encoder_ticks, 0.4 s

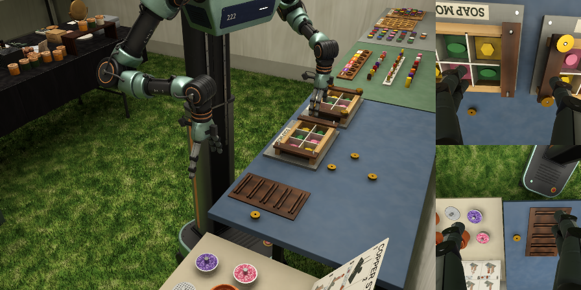R joints -28 33 132 29 -98 -91, 269 -309 192, 0 0 -100, -38 92 0, 126, tips 0 -75 146, 12 74 147, -12 74 147. L joints -44 36 127 25 -78 -49, 195 328 127, -1 0 -100, -35 94 0, 122, tips 0 71 147, 12 -68 147, -12 -68 147. Torso joints 931. Base. Camera 1067 -865 881, -67 51 -55, 62 78 -4
1728,2421,3545,2378,933,1010,126,0,-75,146,12,74,147,-12,74,147,1542,2454,3493,2336,1156,1495,122,0,71,147,12,-68,147,-12,-68,147,931,0,0,2048

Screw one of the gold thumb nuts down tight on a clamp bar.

1728,2421,3544,2379,934,1011,126,0,-75,146,12,74,147,-12,74,147,1547,2449,3491,2335,1152,1496,121,0,66,146,12,-64,147,-12,-63,147,931,0,0,2048
